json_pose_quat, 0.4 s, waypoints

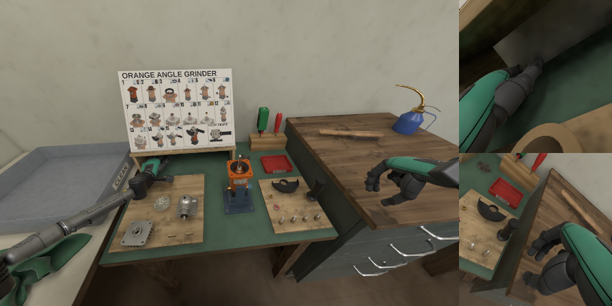R 377 -363 204, 0 0 -100, 100 3 0, 24, tips 15 27 125, 24 66 125, 6 66 126, -10 40 66, -22 39 59. L 677 321 -27, 53 1 -85, -83 -18 -52, 0, tips 64 -96 79, 23 -80 105, 5 -84 111, -13 -79 106, -31 -69 91. Base. Head 0 31. Camera 153 0 518, 77 0 -64, 0 -100 0
{"right": {"position": [0.377, -0.363, 0.204], "rotation": [0.000, 0.697, 0.717, 0.003], "gripper": 0.024, "thumb": [0.015, 0.027, 0.125], "index": [0.024, 0.066, 0.125], "middle": [0.006, 0.066, 0.126], "ring": [-0.010, 0.040, 0.066], "little": [-0.022, 0.039, 0.059]}, "left": {"position": [0.677, 0.321, -0.027], "rotation": [0.180, -0.741, 0.613, -0.206], "gripper": 0.000, "thumb": [0.064, -0.096, 0.079], "index": [0.023, -0.080, 0.105], "middle": [0.005, -0.084, 0.111], "ring": [-0.013, -0.079, 0.106], "little": [-0.031, -0.069, 0.091]}, "base": [0.000, 0.000, 0.000], "head": [0.000, 0.549]}

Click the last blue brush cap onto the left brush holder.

{"right": {"index": [0.024, 0.066, 0.126], "middle": [0.007, 0.066, 0.126], "little": [-0.021, 0.039, 0.059]}, "left": {"position": [0.667, 0.321, -0.025], "rotation": [0.162, -0.743, 0.616, -0.205], "middle": [0.005, -0.084, 0.112], "ring": [-0.013, -0.078, 0.106], "little": [-0.032, -0.069, 0.091]}}
